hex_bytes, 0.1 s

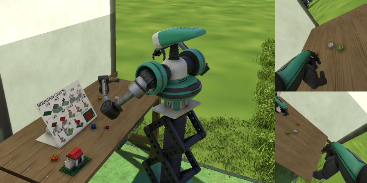R 195 705 2110, 0 100 0, -93 0 37, 49, tips 15 3 124, 15 91 125, 7 44 74, -10 40 66, -22 39 59. L -206 919 1812, 5 100 0, 15 -1 -99, 13, tips 17 -27 106, 18 -67 107, 7 -43 74, -10 -40 66, -21 -39 59. Base. Camera 1798, 1 43 90, 100 -3 0

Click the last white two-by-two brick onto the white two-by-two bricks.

8008008008008008007DB8008008008008008008008008008008008008008008008986C481D7F681589DDCD800800800800800800800800800800800800800800800800800800
